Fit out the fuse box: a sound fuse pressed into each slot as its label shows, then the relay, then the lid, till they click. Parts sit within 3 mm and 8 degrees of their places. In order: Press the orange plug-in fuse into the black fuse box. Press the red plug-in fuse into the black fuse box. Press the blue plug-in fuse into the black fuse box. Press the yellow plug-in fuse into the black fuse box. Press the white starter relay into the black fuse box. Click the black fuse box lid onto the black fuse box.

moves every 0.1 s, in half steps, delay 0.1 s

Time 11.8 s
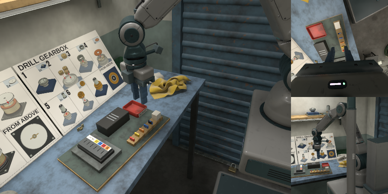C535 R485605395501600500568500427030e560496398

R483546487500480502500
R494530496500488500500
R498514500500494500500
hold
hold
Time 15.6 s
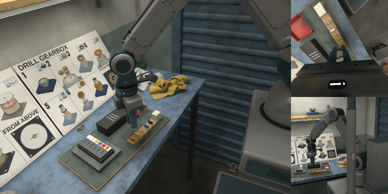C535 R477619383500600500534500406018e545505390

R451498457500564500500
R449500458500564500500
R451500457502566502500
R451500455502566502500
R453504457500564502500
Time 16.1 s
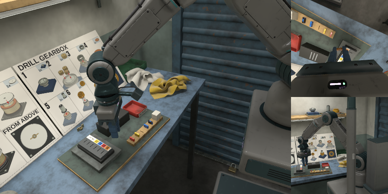C535 R465619373500600500484500401018e539510382

R454508463500560500500
R462510467500552500500
R470512474500542500500
R483512485500528502500
R492512493500516502500
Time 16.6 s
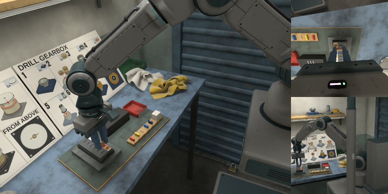C535 R456622364500600500441500419018e532520372

R498510498
R500508500500502500500
hold
hold
hold
R502504500500500500491
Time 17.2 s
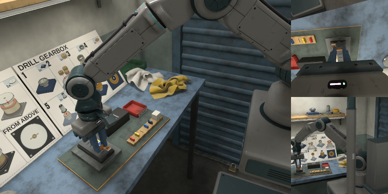C535 R455623364500600500438500421018e531520372

R502506500500500500491
R502508500500500500491
R502508500
R502510500
R500512500
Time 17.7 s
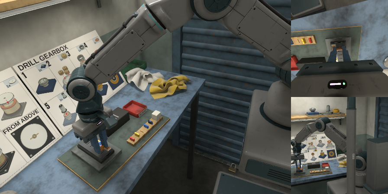C535 R456625364500600500438500421018e531521372

R500518500
R500522500
R500528500
R500530500
hold
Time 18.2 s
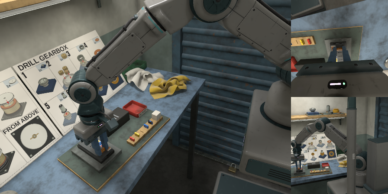C535 R456627364499600500438500421018e530522371

hold
R500510500
R500498500
R500496500
hold
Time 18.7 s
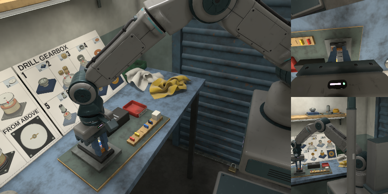C535 R456627364500600500438500421018e530522371

hold
R500498500500500500510
R500500500500500500509
hold
R500500500
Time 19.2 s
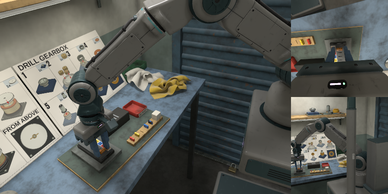C535 R456627364500600500438500421028e530522371

R500488500
R502478502500496500500
R506472504500482500500
R513476511500466500500
R525480520500448500500
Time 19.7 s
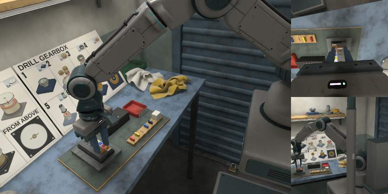C535 R456623364500600500445500417027e531520372

R534486526498434500500
R540492531498428500500
R540496533500426498500
R540498531500426500500
R542500531500428500500
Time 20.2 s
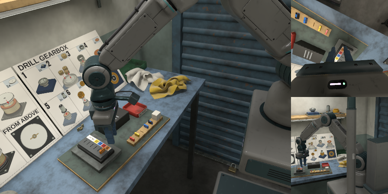C535 R465620371500600500499500400027e537513380

R542502533500428500500
R540506531500428498500
R538512529500430498500
R534518526500434500500
R525522520498444500500
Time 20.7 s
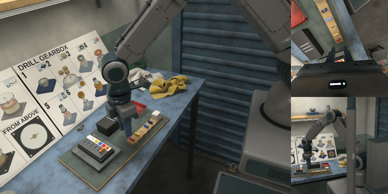C535 R476622380500600500562501422027e542507391

R513526511498456498500
R506532504500472498500
R502534502500486500500
R502532500
R500526500
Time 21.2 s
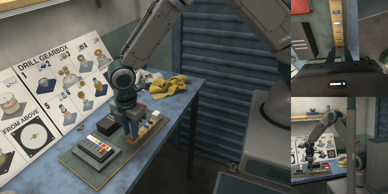C535 R478630381500600500578500438027e540510395

R500518500
R500510500
hold
R500502500
hold
hold
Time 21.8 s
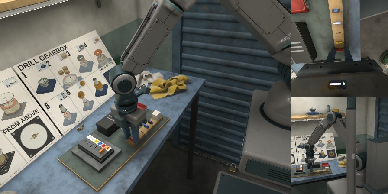C535 R477633381500600500578500438027e538512395

hold
R500498500500500500497
hold
R500500500500500500497
R502500500500500500497
R502500500500500500497
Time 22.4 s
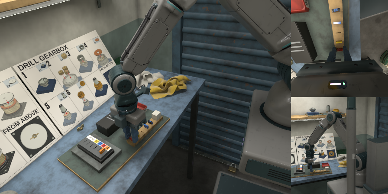C535 R477633381500600500578500438021e538512395

R500500500500500500497
R500500500500500500497
hold
R500492500500500500497
R500478500
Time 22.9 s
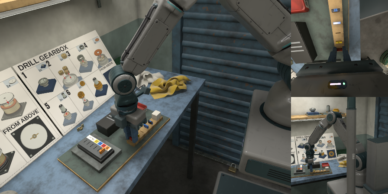C535 R478632381500600500578500438018e538511395

R500468500500502500500
R500466500500510500500
R494466498500524500500
R488464493500542500500
R479466487502556500500
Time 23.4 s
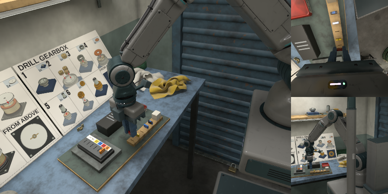C535 R477625381500600500571500429018e542508394

R469472482502562500500
R461482477500564500500
R457488477500566500500
R457492477500566500500
R458496475502566500500
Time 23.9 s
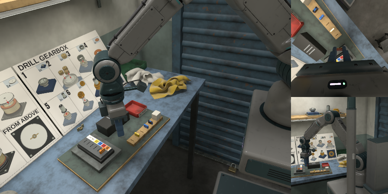C535 R467619375500600500518500402018e539510385

R458500475502566500500
R458502475500564502500
R457504477500564502500
R459506479500562500500
R463510479500556500500
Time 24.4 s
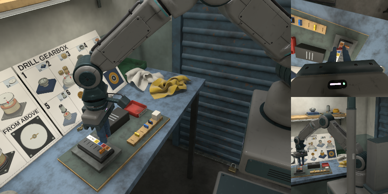C535 R457620369500600500463500407018e533517377

R471514482500548502500
R483514489500536502500
R490510495500522500500
R496510500500510500500
R498508500500504500500
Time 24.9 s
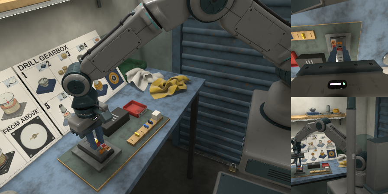C535 R452623367500600500438500421018e530522373

R502506500
hold
hold
hold
R500502500500500500491
R500504500500500500491
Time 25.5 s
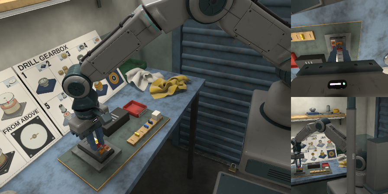C535 R452624367500600500438500421018e529523373

R500506500500500500491
R500508500
R500510500
R500512500
R500516500
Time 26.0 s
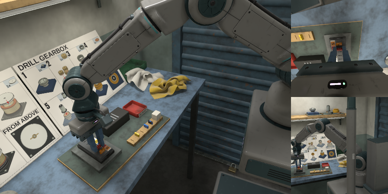C535 R452625367500600500438500421018e529523373

R502522500
R502528500
R502530500
hold
hold
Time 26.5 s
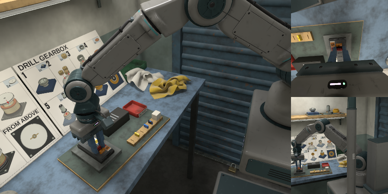C535 R452627367499600500438499422018e528524373

R500510500
R500498500
R502496500
hold
hold
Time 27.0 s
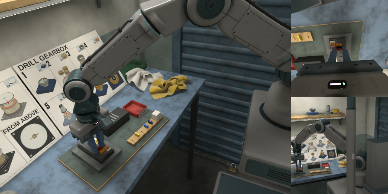C535 R452627367500600500438500422018e528524373

R500498500500500500510
R500498500500500500509
R500500500
R500500502
R502490502
R504476502500496500500
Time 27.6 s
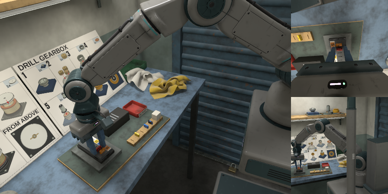C535 R452627367500600500438500422027e528524373

R513470509500482500500
R525472520500464500500
R542480535500448500500
R555486546500436500500
R565492550500428498500
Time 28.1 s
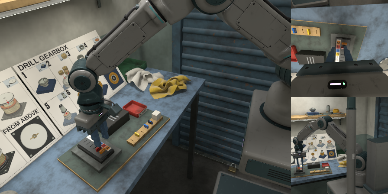C535 R457621370499600500456500410027e533517377

R567496551500428498500
R565500550498428498500
R565500550498428500500
R565500552500428500500
R565502550500428500500
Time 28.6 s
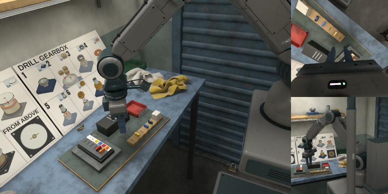C535 R473620383500600500517500401027e542507389

R563508548500430498500
R557514546500434498500
R546522537500442500500
R532530526500454500500
R517538513500470500500
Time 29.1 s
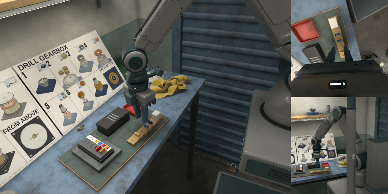C535 R488623394500600500569500427027e550502399

R506540504500486498500
R500534500
R500526500500500500500
R502518500
R500512500
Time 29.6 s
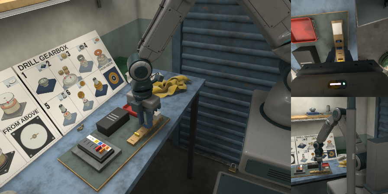C535 R490631396500600500578500438027e547505402

hold
hold
hold
R502498500500500500497
hold
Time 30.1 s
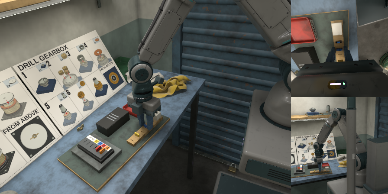C535 R490633396500600500578500438027e546506402

R500500500500500500497
hold
R500500500500500500497
hold
R500500500500500500497
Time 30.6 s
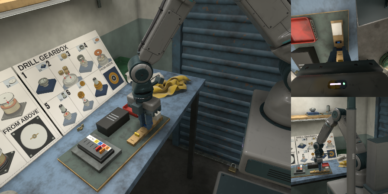C535 R490633396500600500578500438018e546506402

hold
R500498500
R500484500
R500470500
R500462500500506500500
R496462498500516500500
R479460487500536500500
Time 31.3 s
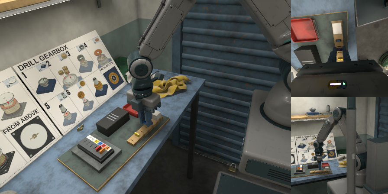C535 R490628396500600500577500437018e548504401

R464460475500552500500
R448468464500560500500
R441480460500564500500
R435492460500566500500
R435498460500566500500
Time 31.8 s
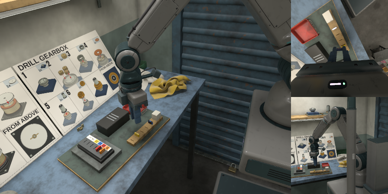C535 R480620390500600500544500410018e547504394

R435498458502564500500
R437500458502564500500
R435500458500564502500
R437502460500564502500
R437502460500564502500
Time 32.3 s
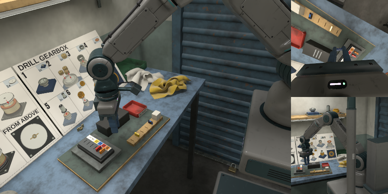C535 R462619378500600500483500401018e535514382

R441506460502560500500
R450510467502552500500
R462514475500542500500
R477514486500528502500
R488512493500516502500
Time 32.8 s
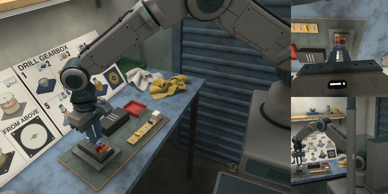C535 R451621370501600500444501417018e529523376

R496510498500508502500
R500508500
hold
hold
hold
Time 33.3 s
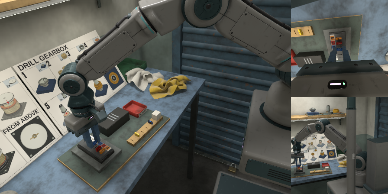C535 R449624369500600500438500422018e528525374

R500502500500500500490
R500504500
R500506500
R500508500
R500510500
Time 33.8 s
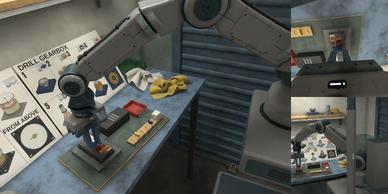C535 R449625369500600500438500422018e527525374

R500514500
R500516500
R500520500
R500526500
R500528500
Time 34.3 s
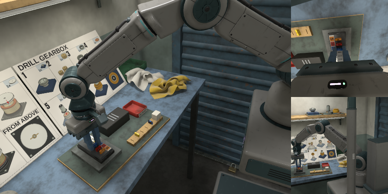C535 R449626369499600500438500422018e527526374

R500526500
hold
hold
R502510500
R502498500
R502496500
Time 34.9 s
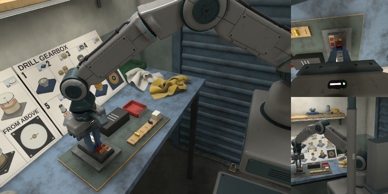C535 R449627369499600500438500422018e527526374

hold
hold
R500498500500500500510
R500498500500500500509
hold
hold
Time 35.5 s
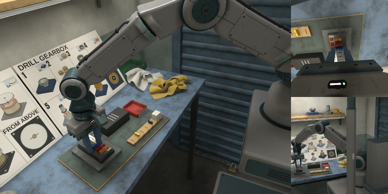C535 R449627369499600500438500422027e527526374

R500490500
R502478502500496498500
R510470505500482500500
R521474511500466500500
R537480519500448500500
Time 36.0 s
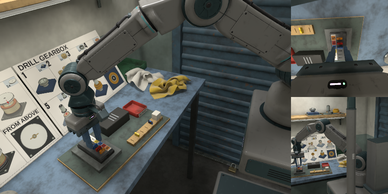C535 R451622370500600500447500415027e529523376

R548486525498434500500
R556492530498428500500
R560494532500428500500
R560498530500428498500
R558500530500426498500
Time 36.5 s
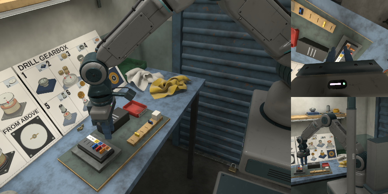C535 R464620377499600500504500400027e537512385

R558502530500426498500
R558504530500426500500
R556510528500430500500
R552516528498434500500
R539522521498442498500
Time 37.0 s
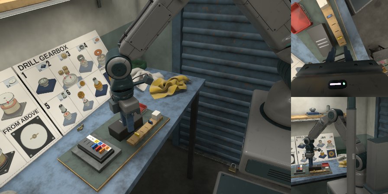C535 R478622384499600500562500421027e545506394

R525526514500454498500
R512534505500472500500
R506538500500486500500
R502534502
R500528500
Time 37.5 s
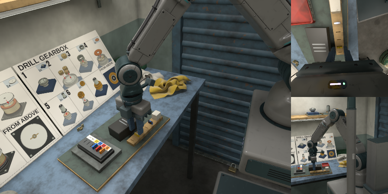C535 R482629386500600500578500438027e543507397

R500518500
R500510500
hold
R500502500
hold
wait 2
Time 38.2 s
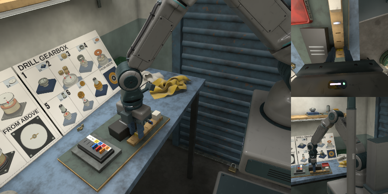C535 R482633386500600500578500438027e541510397

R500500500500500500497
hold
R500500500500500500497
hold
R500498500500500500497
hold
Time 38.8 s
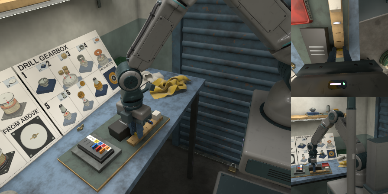C535 R482633386500600500578500438018e541510397

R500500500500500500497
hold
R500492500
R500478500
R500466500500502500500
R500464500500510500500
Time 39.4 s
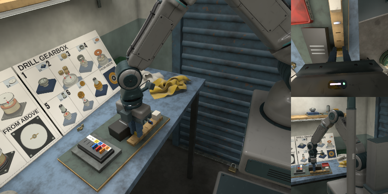C535 R482630386500600500578500438018e543508397

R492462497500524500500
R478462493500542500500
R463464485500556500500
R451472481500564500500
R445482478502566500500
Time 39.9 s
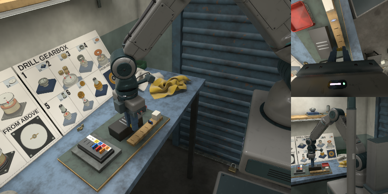C535 R477621384500600500555500416018e543506392

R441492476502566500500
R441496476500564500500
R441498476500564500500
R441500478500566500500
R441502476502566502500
